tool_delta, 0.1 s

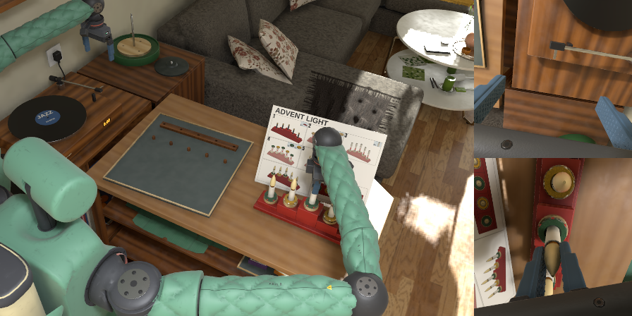R 335 1186 1130, 0 100 0, -12 0 -99, 18. L -482 1071 1708, 0 100 0, -87 0 49, 110. Camera 1361, 4 69 73, 100 -6 0

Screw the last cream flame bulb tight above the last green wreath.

R500499500500500553491 L500500500500500500500
